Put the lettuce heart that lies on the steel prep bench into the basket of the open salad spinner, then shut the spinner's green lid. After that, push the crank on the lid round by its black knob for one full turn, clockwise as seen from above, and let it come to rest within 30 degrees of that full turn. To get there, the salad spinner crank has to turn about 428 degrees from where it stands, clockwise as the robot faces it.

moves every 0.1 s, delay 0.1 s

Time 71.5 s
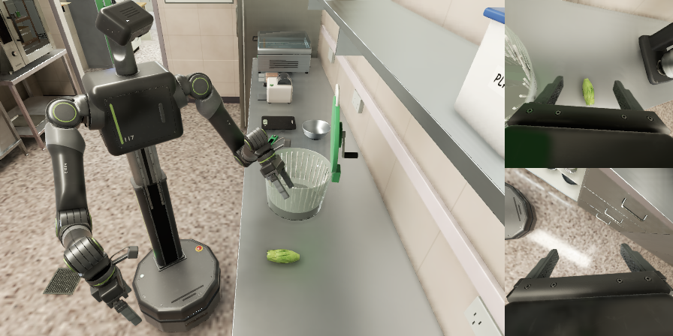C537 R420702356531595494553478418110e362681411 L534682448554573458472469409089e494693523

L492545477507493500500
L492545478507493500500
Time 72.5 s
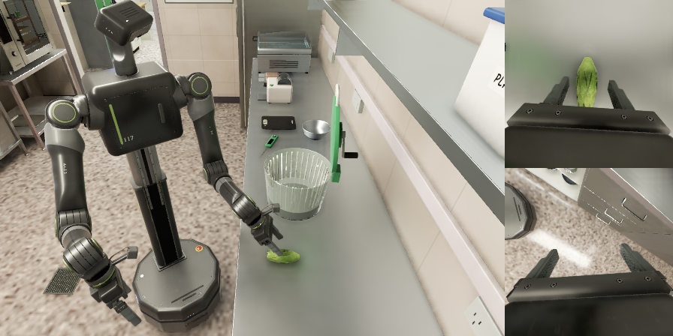C537 R420702356531595494553478418110e362681411 L528728427561579488492492401069e463698499

L500500501
hold
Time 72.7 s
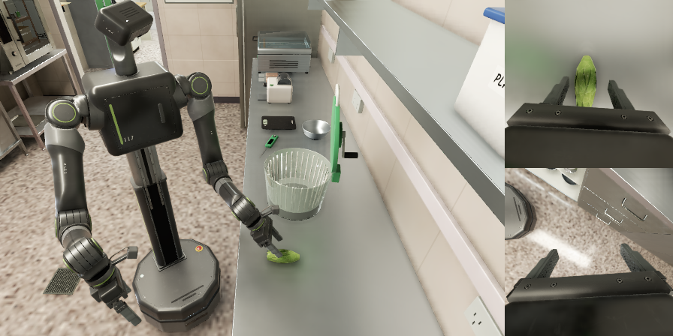C537 R420702356531595494553478418110e362681411 L527729426561578488492492401069e462698498

hold
R500499501
hold
L500498502
hold
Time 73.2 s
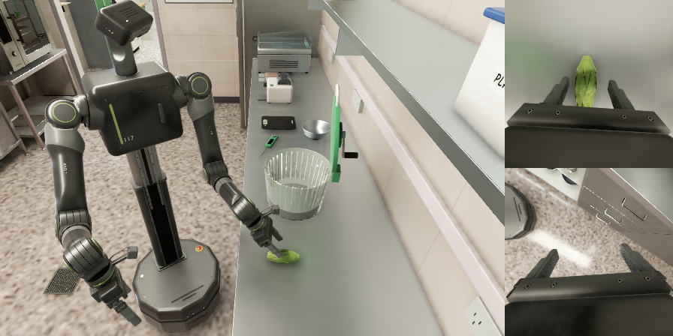C537 R420702356531595494553478418110e362681411 L527729426561579488492492401069e463698498

L500499502
hold
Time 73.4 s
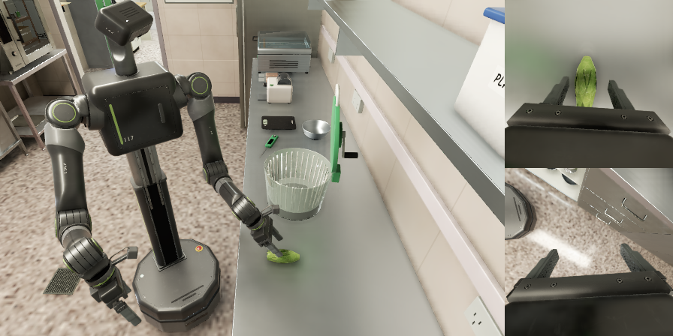C537 R420702356531595494553478418110e362681411 L527729426561579488492492401069e463698499

hold
L503507501500499500497
L507515501
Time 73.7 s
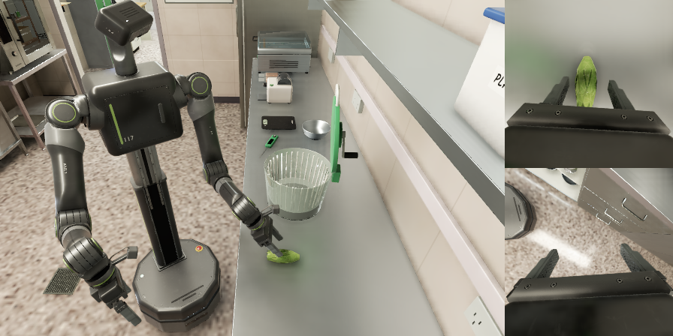C537 R420702356531595494553478418110e362681411 L528729426561579488492492401069e463698499

L509521501501499499500
L510524501
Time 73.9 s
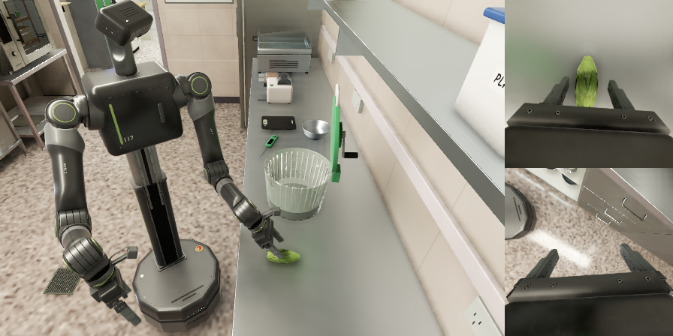C537 R420702356531595494553478418110e362681411 L529733426561578489493492401069e464697499

L509522501500499500497
L507517501
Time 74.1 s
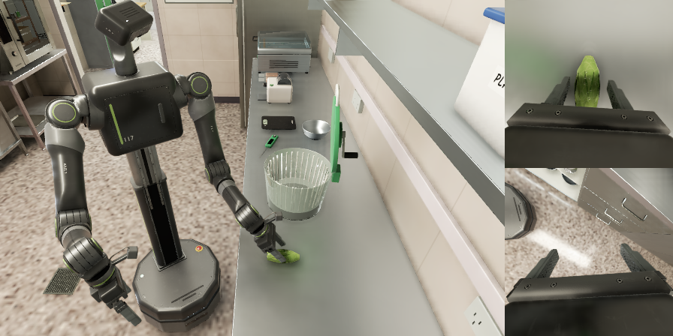C537 R420702356531595494553478418110e362681411 L531738426562578490493493400066e465697498

L505513500500500500497
L503510501
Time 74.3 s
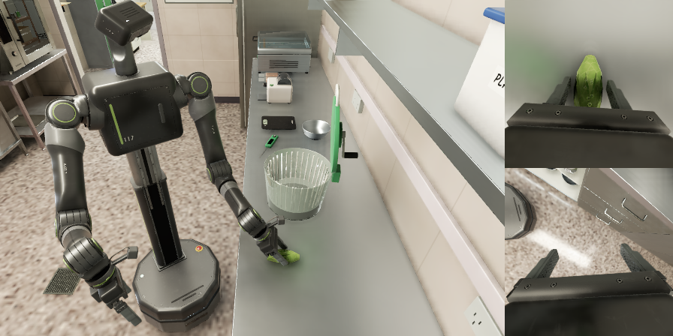C537 R420702356531595494553478418110e362681411 L533742426562578491494493400063e467696498

L502505501500500500497
L500501501
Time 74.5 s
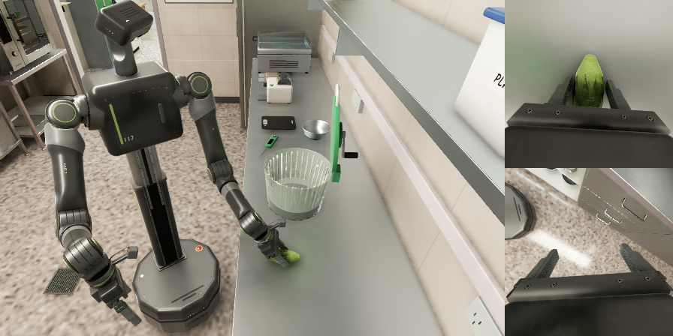C537 R420702356531595494553478418110e362681411 L534745426562578491494493400060e468696497

L499499501500500500497
hold
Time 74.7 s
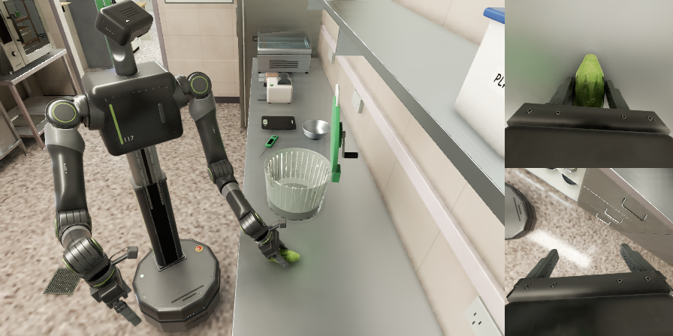C537 R420702356531595494553478418110e362681411 L534745426562578491494493400057e468696497

L500499501499500500497
hold
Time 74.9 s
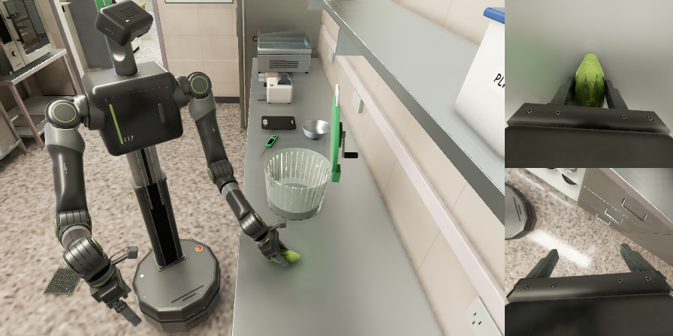C537 R420702356531595494553478418110e362681411 L534745426562578491494493400054e468696497

L500499502500500500497
hold
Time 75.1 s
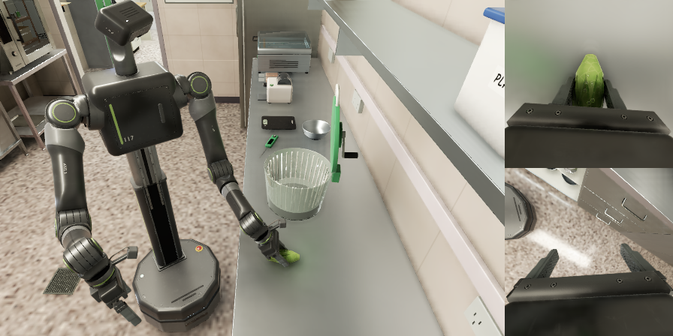C537 R420702356531595494553478418110e362681411 L534745425562578491494493400051e468696497

L499499501500500500497
hold
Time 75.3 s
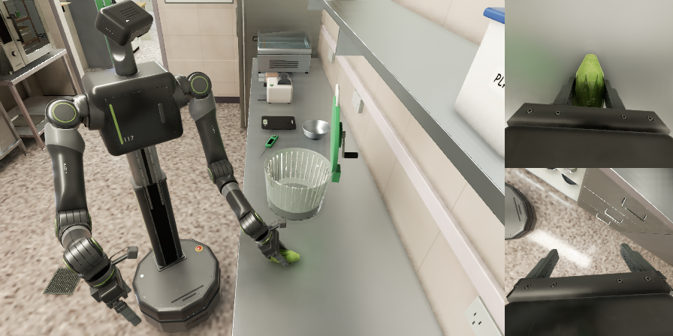C537 R420702356531595494553478418110e362681411 L534745426562578491494493400048e468696497

hold
hold
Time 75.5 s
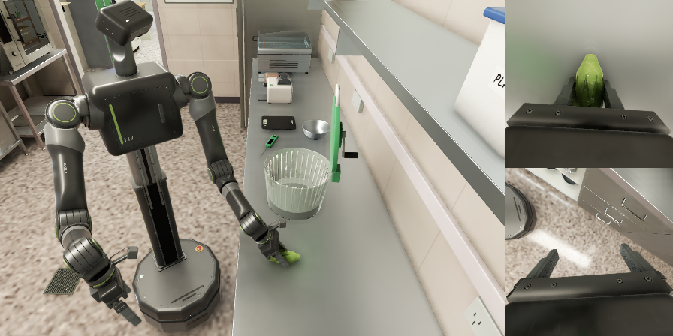C537 R420702356531595494553478418110e362681411 L534745426562578491494493400046e468696497

L500499501500500500497
L500499501500500500509
L500499502500500500497
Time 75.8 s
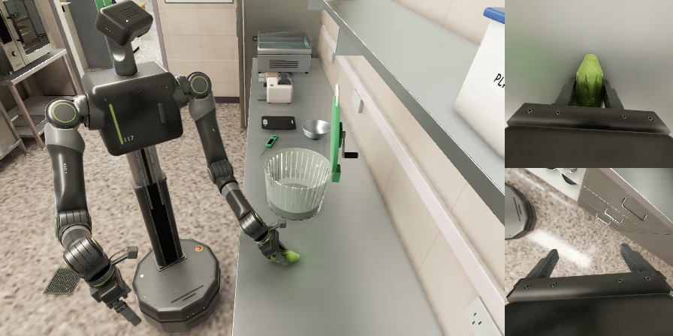C537 R420702356531595494553478418110e362681411 L534745425562578491494493400045e468696497

L500499502500500500496
L500499501500500500509
L499499501
hold
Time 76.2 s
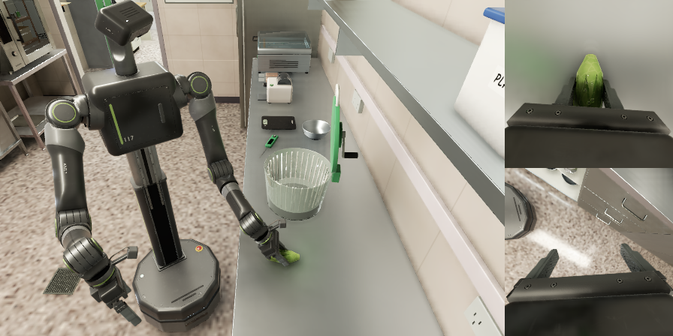C537 R420702356531595494553478418110e362681411 L534745426562578491494493400044e468695497

L499499501500500500509
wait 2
L500499502
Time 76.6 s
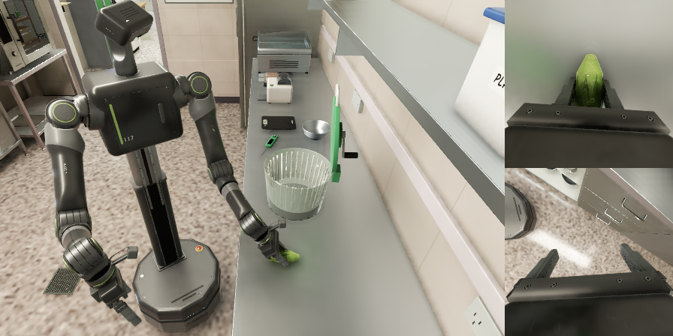C537 R420702356531595494553478418110e362681411 L534745426562578491494493400045e468695497

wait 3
L500491501
L500481501499501500500
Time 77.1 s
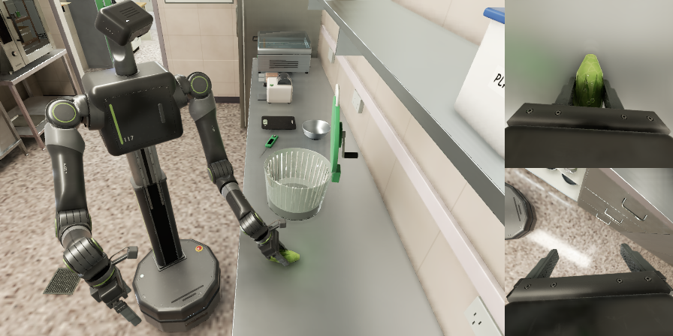C537 R420702356531595494553478418110e362681411 L534745426562578491494493400045e468696497

L500470502
L501461504500502500500
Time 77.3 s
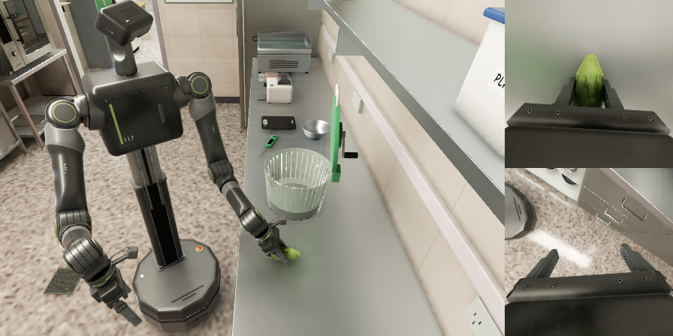C537 R420702356531595494553478418110e362681411 L534742425561578490493493400045e468696497

L502453506500503501500
L502449508500503501500
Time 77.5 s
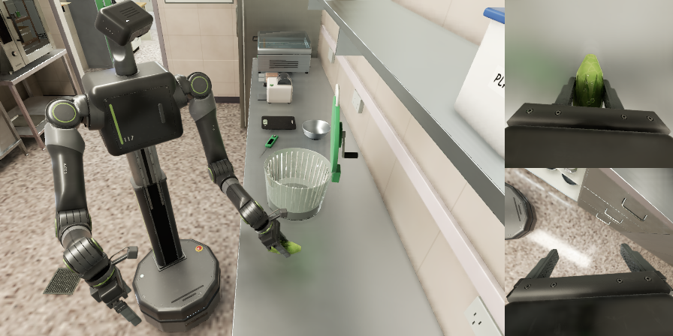C537 R420702356531595494553478418110e362681411 L535731426561578489491493401045e468696498

L503448509499504501500
L504449510498504501500
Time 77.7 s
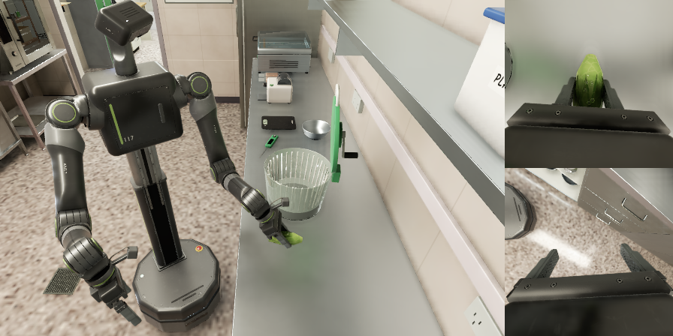C537 R420702356531595494553478418110e362681411 L535719428560579487489492401045e470696499

L505451515498505500500
L506452520498506500500
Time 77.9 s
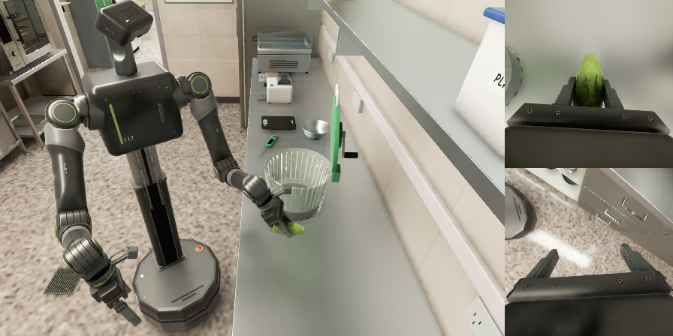C537 R420702356531595494553478418110e362681411 L536708431559579483485490402045e474695500

L508458528498506500500
L511464535498506500500
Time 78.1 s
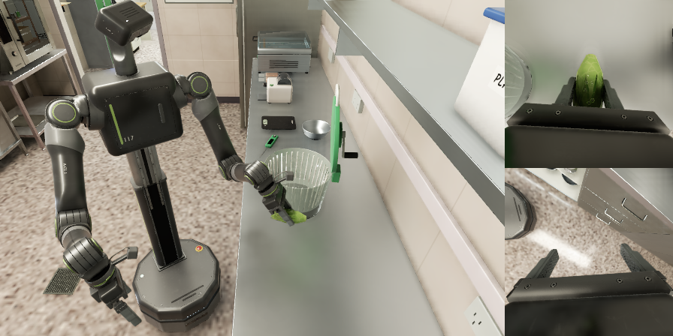C537 R420702356531595494553478418110e362681411 L537701434558579480482489402045e479695503

L514472541498506500500
L515479545499506500500
